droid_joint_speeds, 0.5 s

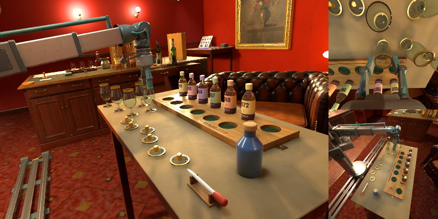R joints 44 96 158 144 0 -96 9, 594 -525 120, 0 0 -100, 80 60 0, 45. Torso joints 575. Base. Camera -310 -791 309, 93 21 -31, 19 -98 -9

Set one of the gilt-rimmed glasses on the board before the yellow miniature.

[0.10, 0.13, 0.013, 0.014, 0.00, -0.13, -0.10, 0.61, 0.000, 0.000, 0.000, 0.000]
